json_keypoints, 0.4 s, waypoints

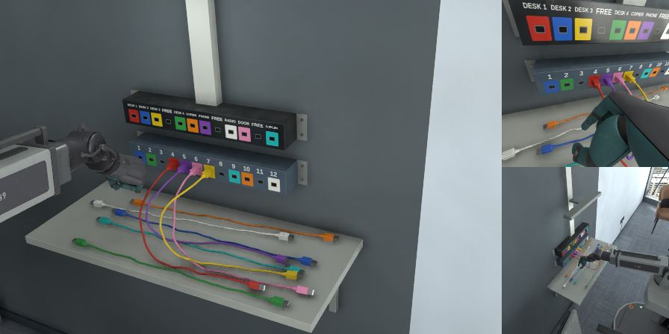R 687 116 134, 21 49 -85, 82 -56 -12, 9, tips 15 28 121, 15 68 123, 6 36 87, -9 32 78, -18 32 70. Base. Camera -254 -810 820, 76 45 -46, 49 -87 -5
{"arm": {"points": [661.1, 57.9, 235.5, 675.0, 124.4, 135.5, 698.7, 108.1, 132.2], "thumb": [14.8, 28.0, 121.5], "index": [15.4, 67.8, 122.9], "middle": [6.2, 36.1, 86.8], "ring": [-8.7, 31.8, 78.2], "little": [-18.0, 32.5, 70.0]}, "base": [0.0, 0.0, 0.000]}

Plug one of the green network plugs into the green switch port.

{"arm": {"points": [636.3, 57.6, 183.3, 618.2, 129.8, 88.1, 646.9, 125.4, 83.8], "thumb": [14.3, 28.2, 121.1], "index": [15.4, 67.7, 122.8], "middle": [6.1, 36.2, 86.9], "ring": [-8.6, 31.8, 77.3], "little": [-18.0, 32.5, 71.0]}}
